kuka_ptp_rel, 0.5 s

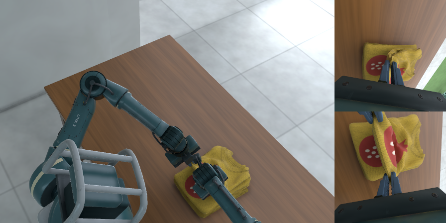R joints 110 36 -98 117 83 -81 -2, 452 -96 922, 39 3 -92, 92 -10 39, 7. L joints 124 24 -115 110 -85 59 163, 466 35 922, 37 -14 -92, 91 -16 39, 7. Torso joints 267. Base. Camera -134 -429 2132, 45 44 -78, 74 -67 4

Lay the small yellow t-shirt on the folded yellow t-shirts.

R: PTP_REL {A1 -2.57, A2 0.21, A3 -0.68, A4 3.30, A5 0.56, A6 0.44, A7 2.96}
R: GRIP(7.2)
L: PTP_REL {A1 -2.16, A2 1.34, A3 -0.70, A4 3.92, A5 0.17, A6 -0.98, A7 1.13}
L: GRIP(7.7)
